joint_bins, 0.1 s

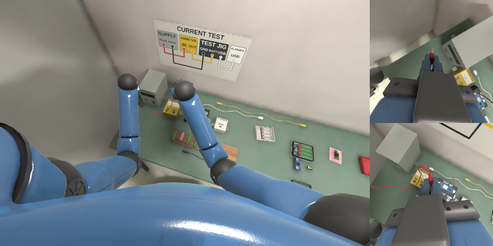R joints -36 22 99 -15 -82 4, 598 86 270, 64 15 -75, 41 -89 17, 11. L joints 9 15 102 -15 -91 25, 586 358 205, 38 32 -87, 62 -78 -2, 11. Torso joints 785. Base. Camera 95 9 872, 47 5 -88, 12 -99 0

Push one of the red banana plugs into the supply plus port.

128 129 128 128 127 128 0 128 129 129 128 127 128 0 120 128 128 128
